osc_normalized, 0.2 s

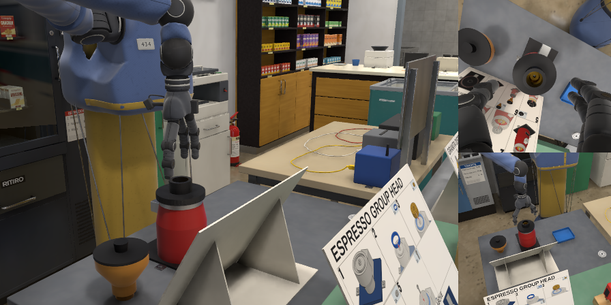R 728 -368 261, 0 0 -100, -53 85 0, 138, tips 0 -82 176, 15 79 178, -15 79 178. Base. Camera 1568 -1038 588, -68 68 -28, 71 71 0

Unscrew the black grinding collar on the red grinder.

[0.000, -0.004, -0.015, -0.011, 0.008, -0.181, -0.55, 0.000, 0.081, 0.000, 0.000, -0.074, 0.000, 0.000, -0.077, 0.000, 0.000, 0.000, 0.000]
